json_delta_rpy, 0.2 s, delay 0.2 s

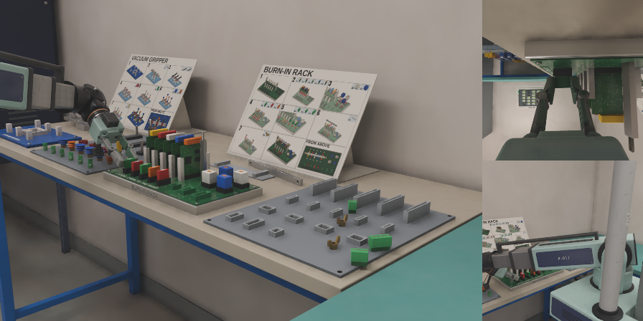R 565 98 49, -1 -82 -57, 100 0 -2, 28. Base. Camera -149 -1077 390, 67 70 -25, 73 -69 0

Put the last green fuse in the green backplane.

{"arm": {"grip": 0.45}}
